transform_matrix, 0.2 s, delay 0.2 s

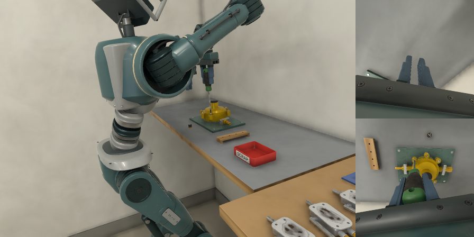R 364 39 214, 2 0 -100, -15 99 0, 31. L 463 401 130, 0 0 -100, 96 27 0, 15. Base. Camera -234 -866 380, 41 87 -29, 88 -45 -11
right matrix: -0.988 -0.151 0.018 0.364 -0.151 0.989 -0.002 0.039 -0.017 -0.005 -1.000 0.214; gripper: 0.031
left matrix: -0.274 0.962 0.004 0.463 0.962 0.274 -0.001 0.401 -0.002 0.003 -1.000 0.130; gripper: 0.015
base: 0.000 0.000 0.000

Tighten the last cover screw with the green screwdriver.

right matrix: -0.472 -0.882 0.006 0.363 -0.882 0.472 0.005 0.040 -0.007 -0.002 -1.000 0.215; gripper: 0.000
left matrix: -0.274 0.962 0.003 0.463 0.962 0.274 -0.001 0.401 -0.001 0.003 -1.000 0.130
